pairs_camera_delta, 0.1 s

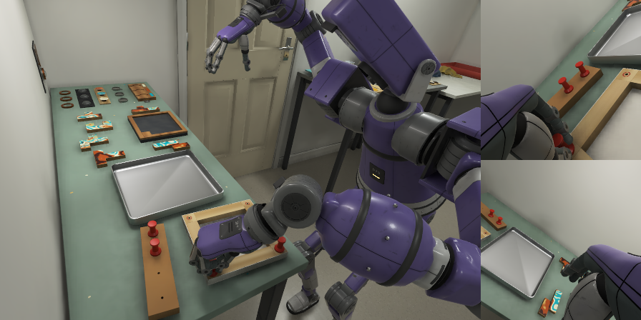R -28 -270 804, -10 84 53, -85 21 -49, 96, tips 15 -12 123, 21 106 124, 4 106 125, -13 107 122. L -50 199 515, -18 82 54, 98 12 14, 2, tips 14 -37 124, 24 -53 125, 6 -55 124, -10 -43 56. Base. Camera 481, 10 -84 -53

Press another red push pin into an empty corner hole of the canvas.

R: position x=-1 y=+1 z=-1 rotation rx=+0.0 ry=+0.0 rz=+0.0 thumb thumb_x=+0 thumb_y=+0 thumb_z=+0 | L: position x=+0 y=+2 z=+1 rotation rx=+0.1 ry=+0.5 rz=-0.9 grip=-1 thumb thumb_x=+1 thumb_y=+1 thumb_z=+0 index index_x=+0 index_y=+0 index_z=+0 ring ring_x=+0 ring_y=+1 ring_z=+0
